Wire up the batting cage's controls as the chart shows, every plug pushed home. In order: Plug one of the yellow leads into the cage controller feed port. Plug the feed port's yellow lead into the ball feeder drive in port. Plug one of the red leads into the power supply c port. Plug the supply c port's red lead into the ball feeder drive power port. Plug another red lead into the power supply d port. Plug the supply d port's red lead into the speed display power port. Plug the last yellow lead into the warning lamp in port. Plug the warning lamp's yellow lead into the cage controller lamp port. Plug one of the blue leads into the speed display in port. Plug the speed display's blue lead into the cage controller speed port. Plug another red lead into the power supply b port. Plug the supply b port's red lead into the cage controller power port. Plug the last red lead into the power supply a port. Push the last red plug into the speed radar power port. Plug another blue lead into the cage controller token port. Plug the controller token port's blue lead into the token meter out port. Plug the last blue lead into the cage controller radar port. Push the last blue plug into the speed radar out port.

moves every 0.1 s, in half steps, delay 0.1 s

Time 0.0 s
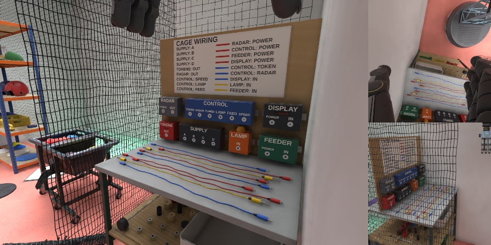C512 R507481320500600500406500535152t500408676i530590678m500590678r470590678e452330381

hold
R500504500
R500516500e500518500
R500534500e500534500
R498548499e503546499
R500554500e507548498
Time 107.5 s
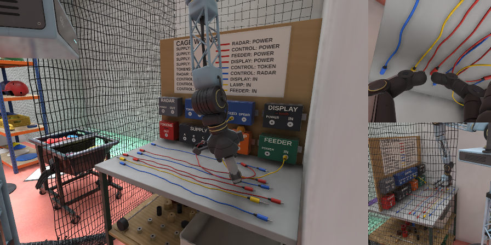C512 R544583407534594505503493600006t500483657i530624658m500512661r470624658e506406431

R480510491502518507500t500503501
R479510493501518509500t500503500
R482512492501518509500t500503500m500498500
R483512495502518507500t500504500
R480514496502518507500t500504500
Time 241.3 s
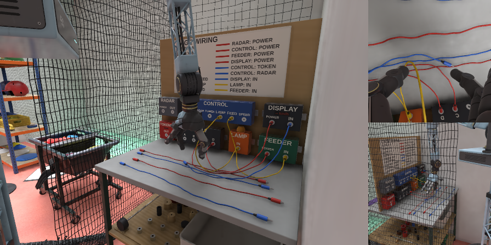C512 R508574449504599515428492569083t500446676i530621660m500552678r470625657e483392444

R466490475494484498500t500507497m500489487
R469496490494478500500t500509491m500490486
R471496499496476501500t500510487m500490491
R471498506496474501500t500510485m500490496
R472500510496474501500t500510489m500490498
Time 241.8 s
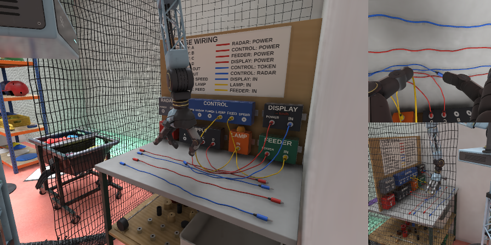C512 R498571443503599513418495557050t500459666i530621660m500532661r470625657e473389449

R474502515497474501500t500507494m500494499
R476502516499476504500t500505498m500494499
R478504516501476504500t500504500m500496500
R481504519501476504500t500504501
R481504521500474506500t500505501
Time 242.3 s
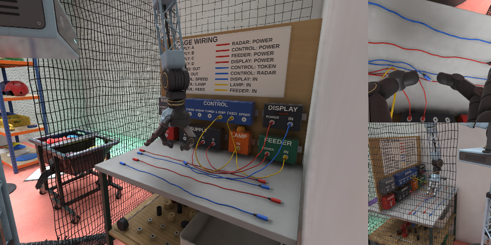C512 R492572446499599511408494539031t500469657i530621660m500523660r470625657e472389450

R485504522500476506500t500506501
R489506522502476507500t500503499i500502498m500496498r500499501
R493508523502476507500t500501500i500503497m500500501
R500510525502474507500m500500501e532510485
R507510525502474507500t500504499i500502498m500494498r500498502e521514494
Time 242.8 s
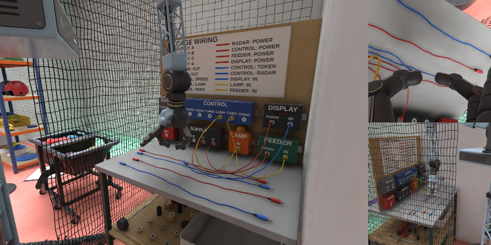C512 R488573452491599511402489517022t500474657i530621661m500520659r470625657e478390446

R512510523501476504500t500502500i500505496m500501500r500500499e505516506
R514510521501476503500
R517510518502474501500r500502498
R521510519503474499500r500505496
R522508517503476497500
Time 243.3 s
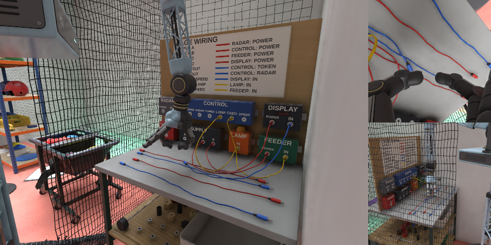C512 R491576458485598509401486494021t500476658i530623659m500521660r470620661e479394448

R520508517503476497500r500503497
R520510517504476495500
R522510517504476493500
R522514517507478492500
R522520515506480494500
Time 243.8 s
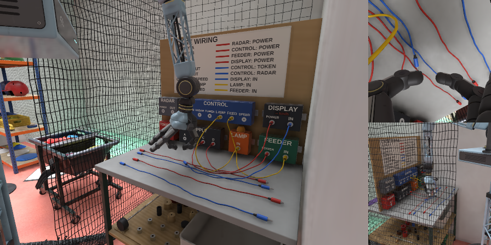C512 R497579462487599509405490472022t500476658i530623658m500521660r470625657e479397449

R524532512504488495500
R524538512
R515526507
R506510502
hold
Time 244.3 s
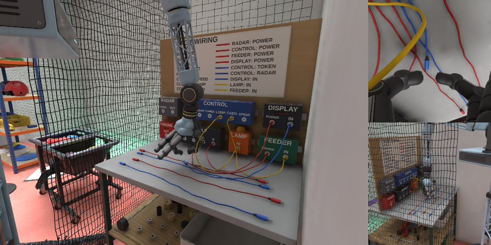C512 R502586466489599510407493463022t500476658i530623658m500521660r470625657e483405450

hold
R502518501
R503536499502498501500t500501500m500499500
R501542496
R503536497
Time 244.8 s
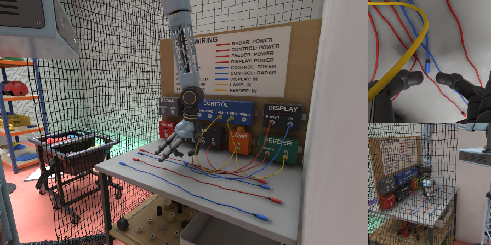C512 R502589466489599510408494462022t500476658i530623658m500521660r470625657e486408449

R503532499
R498530499
R500518500
R500506500
hold
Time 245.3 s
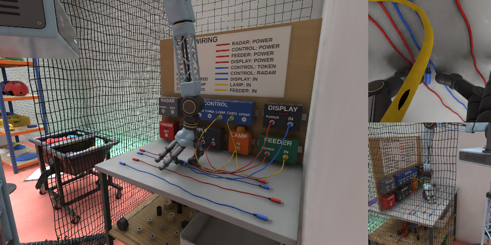C512 R502597465489599511408494462020t500477657i530623658m500520660r470625657e489415449

Rt500500501
Rt500501501m500499500
Rt500504500m500495500
Rt500505500
Rm500495500
Rt500504500m500495500
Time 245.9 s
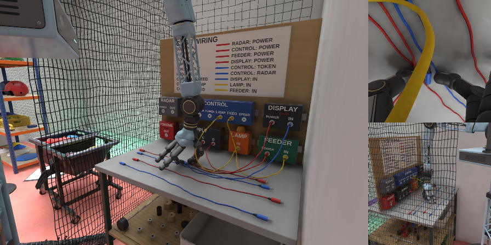C512 R502597465489599511408494462014t500480658i530623658m500517660r470625657e490415448

Rt500504500m500495500
Rt500504500m500495500
Rt500504500m500495500
Rt500500499m500498499
Rt500504497i500499500m500493496r500496503
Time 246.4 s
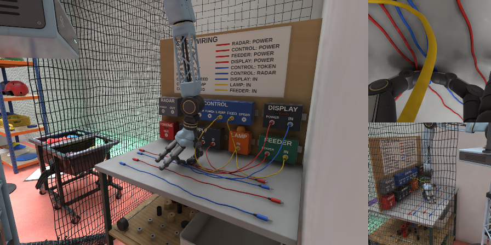C512 R502597465489599511408494462004t500484659i530623658m500511661r470625657e490415448

Rt500507496i500496504m500489494r500493506
Rt500508496i500492506m500487493r500492506
Ri500492506r500492506
R501488498501502503500i500492506r500492506
R499472497503502503500i500492505r500492505e520472477
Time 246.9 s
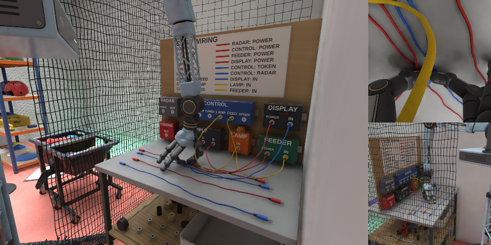C512 R502597465489599511408494462004t500483659i530613666m500511661r470615664e490414448

R495472494508502507500t500509495i500493505r500492505e545472456
R494482494514504509500i500494503r500492505e571484434
R492492491516504509500i500495503r500492505e586500420
R488494490517504512500i500498501r500492504e588506412
R481496486515506511500i500496502r500491504e582512413
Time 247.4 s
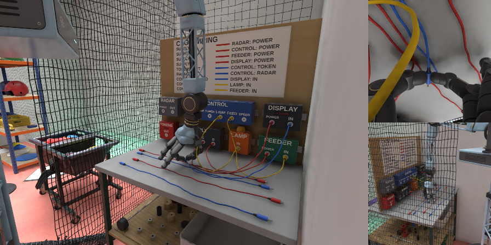C512 R501592464483596520407492464004t500484659i530604673m500511661r470603672e507411432

R478498483514508509500e562512429
R472498481506506502500e517502480
R472500483495504496500i500497501r500498501e471488533
R474500488485504493500e449484555
R480502490482502492500i500497501e448484553
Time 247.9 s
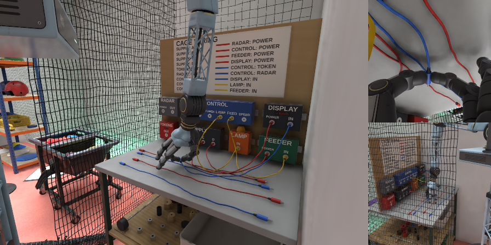C512 R495592460482595526406490468004t500484659i530599675m500511661r470595675e511411427

R488504492482502490500i500496501e451490548
R492508493484502491500
R492520498487502494500
R496532499493500496500
R499526497
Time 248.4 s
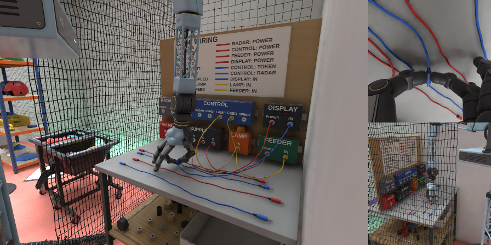C512 R492594458489598513404493472004t500484659i530594676m500511661r470594676e501410438

R499512497
hold
R501506498
Rt500507496i500498502m500489494
Rt500503499i500499501m500496498
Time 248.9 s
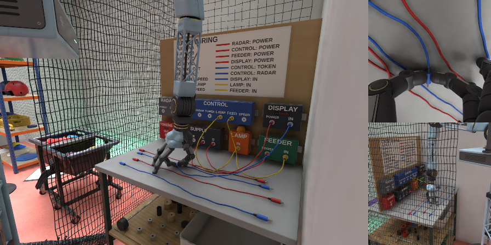C512 R492597458488599511404492472004t500484659i530598674m500511661r470594676e503413436

Rt500499500i500499500m500501500
Ri500499500
Rt500498500
Rm500502500
Rt500497500i500500501m500503500r500502499
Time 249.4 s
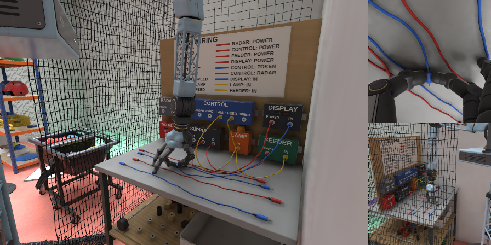C512 R492597458488599511405492471006t500483659i530600673m500512661r470594676e503413437

Rt500495500i500505498m500507500r500510495
Rt500497499i500512493m500506499r500520489
Rt500499499i500520486
Ri500519486m500501499r500514491
R499500502501500498500i500511492r500511492
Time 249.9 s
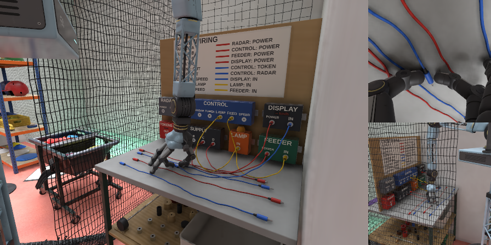C512 R492597458489599512404493471017t500479658i530617663m500519660r470613666e499413440

Ri500504497r500509493
Rr500506495
hold
Rr500502498
R503496499
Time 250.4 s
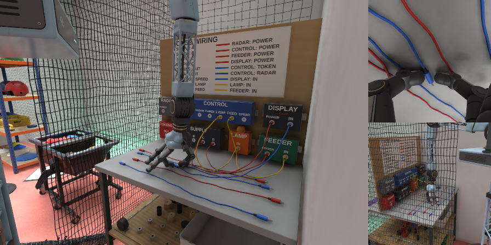C512 R492597458490599512404493471016t500479658i530624657m500518660r470623658e498413441

R501478498
R500456500
R500444500
R501446496
R501466496
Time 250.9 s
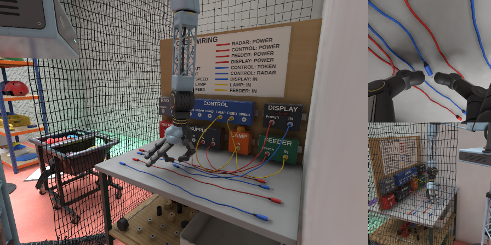C512 R492589458490599512404494471016t500479658i530624657m500518660r470625657e499403437

hold
R498500499
hold
hold
hold
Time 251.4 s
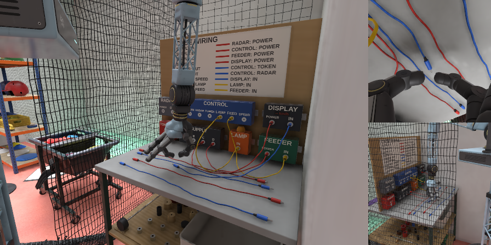C512 R492586457490599512404494471016t500479658i530624657m500518660r470625657e500402435

hold
R501502498
hold
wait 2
R501502498506496502500
R501504498513492504500
